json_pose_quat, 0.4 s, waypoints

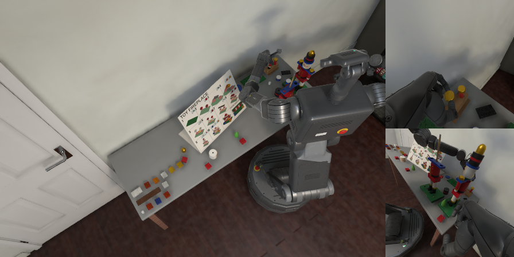R 295 -301 200, -26 19 -95, 59 81 0, 29, tips 16 17 107, 16 77 108, 6 43 74, -10 40 66, -21 39 59. L 619 29 123, 2 -50 -87, -100 -4 0, 12, tips 18 -28 107, 19 -64 108, 6 -45 63, -10 -42 56, -22 -42 51. Base. Camera -602 613 1684, 46 1 -89, -14 -99 -8
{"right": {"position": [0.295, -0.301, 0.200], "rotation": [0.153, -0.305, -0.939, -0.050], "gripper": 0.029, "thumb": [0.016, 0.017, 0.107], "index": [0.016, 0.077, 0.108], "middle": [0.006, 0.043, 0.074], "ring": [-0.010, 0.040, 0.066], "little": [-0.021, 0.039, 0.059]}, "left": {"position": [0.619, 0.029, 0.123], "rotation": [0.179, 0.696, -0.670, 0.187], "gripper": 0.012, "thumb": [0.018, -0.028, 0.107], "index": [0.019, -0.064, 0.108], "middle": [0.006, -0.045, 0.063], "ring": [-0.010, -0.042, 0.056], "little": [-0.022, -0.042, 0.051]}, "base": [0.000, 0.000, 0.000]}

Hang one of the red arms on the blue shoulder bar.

{"right": {"position": [0.296, -0.316, 0.213], "rotation": [0.157, -0.321, -0.933, -0.053], "ring": [-0.010, 0.040, 0.065], "little": [-0.022, 0.039, 0.059]}, "left": {"position": [0.588, 0.037, 0.184], "rotation": [0.188, 0.657, -0.708, 0.176], "gripper": 0.000, "thumb": [0.018, -0.034, 0.104], "index": [0.019, -0.057, 0.105], "middle": [0.007, -0.045, 0.063], "ring": [-0.010, -0.043, 0.056]}}
